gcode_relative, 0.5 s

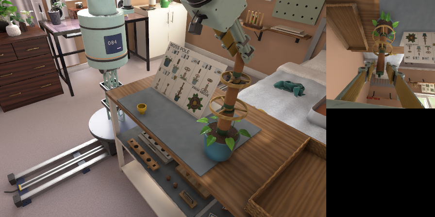R 1047 -29 461, 9 69 -72, -99 13 1, 46. Camera 1377 -597 698, -62 51 -60, 62 78 2

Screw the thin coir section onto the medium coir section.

G91 G1 X0.8 Y6.3 Z3.0 A-18.7 B2.4 C-0.4 S45.5
